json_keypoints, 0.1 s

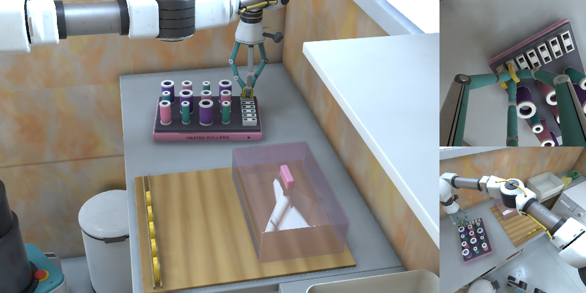R 708 -311 911, -2 0 -100, -97 22 2, 6, tips 0 -8 199, 11 6 200, -7 3 199. Base. Camera -328 -1226 1678, 58 57 -58, 71 -71 0
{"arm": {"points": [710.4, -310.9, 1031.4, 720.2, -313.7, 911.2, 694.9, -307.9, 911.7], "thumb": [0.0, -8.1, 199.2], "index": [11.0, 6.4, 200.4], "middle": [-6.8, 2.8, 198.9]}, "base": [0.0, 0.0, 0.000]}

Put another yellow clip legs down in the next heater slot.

{"arm": {"points": [710.3, -310.6, 1030.9, 718.8, -313.0, 910.7, 696.2, -307.9, 911.2], "index": [10.5, 5.9, 199.9]}}
